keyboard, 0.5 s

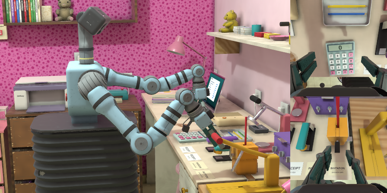R 276 524 1703, 58 82 7, 12 0 -99, 43. L 275 543 2223, 10 99 1, 12 0 -99, 120. Camera 657, 0 19 98, 100 2 0

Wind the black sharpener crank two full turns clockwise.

R> a34 r41 s4 i2 l13 z5 L> a1
